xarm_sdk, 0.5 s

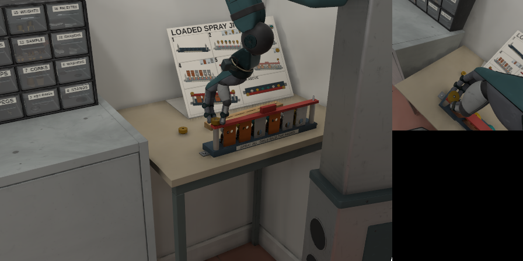R 275 236 105, -23 12 -97, 90 40 -16, 16, tips 9 31 123, 25 63 125, 6 62 125. Base. Camera -722 516 551, 89 -20 -42, -23 -97 -2
arm.set_servo_cartesian([275.3, 235.8, 105.1, -170.6, -11.5, 112.0])
arm.set_gripper_position(144)
arm.move_thumb(9.5, 31.1, 123.1)
arm.move_index(25.5, 62.7, 125.2)
arm.move_middle(6.1, 62.0, 124.7)
base.move(0.0, 0.0, 0.0)

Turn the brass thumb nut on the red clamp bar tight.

arm.set_servo_cartesian([275.2, 236.2, 105.0, -170.4, -11.6, 111.5])
arm.set_gripper_position(304)
arm.move_thumb(11.4, 20.8, 123.4)
arm.move_index(25.6, 72.4, 125.1)
arm.move_middle(6.0, 72.4, 125.0)
base.move(-0.1, 0.0, 0.0)
